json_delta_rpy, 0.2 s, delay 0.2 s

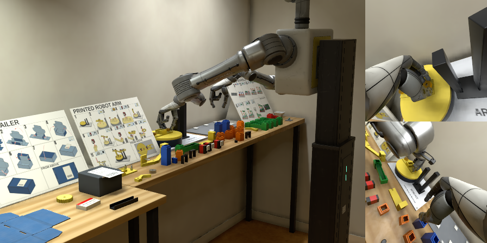R 529 -87 192, 0 0 -100, 89 45 0, 20, tips 14 25 134, 17 76 135, 7 47 80, -11 43 71. L 701 126 88, 1 -1 -100, -94 -35 0, 18, tips 16 -34 133, 25 -67 134, 7 -70 134, -11 -44 66. Base. Camera -758 2058 604, 57 -80 -20, -82 -58 0

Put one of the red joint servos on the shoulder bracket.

{"right": {"position": {"x": 0.1, "y": 0.5, "z": 0.0}}, "left": {"position": {"x": -0.1, "y": 1.3, "z": 0.1}, "rotation": {"roll": 0.0, "pitch": -0.1, "yaw": -22.9}, "grip": 0.03, "thumb": {"thumb_x": -0.6, "thumb_y": -0.9, "thumb_z": -0.1}, "ring": {"ring_x": 0.0, "ring_y": -0.7, "ring_z": -1.9}}}
